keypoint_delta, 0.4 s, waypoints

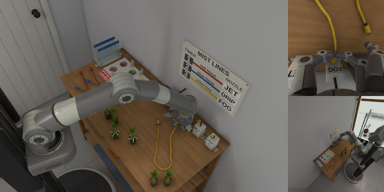R 211 1219 807, -3 97 26, -68 -21 70, 0, tips 0 -14 159, 30 95 176, 0 8 161, -30 100 174. Camera 1258, 0 77 64, 100 0 0

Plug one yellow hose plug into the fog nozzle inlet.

R509494510503500502502500502t500516489i500500500m500477484r500495501
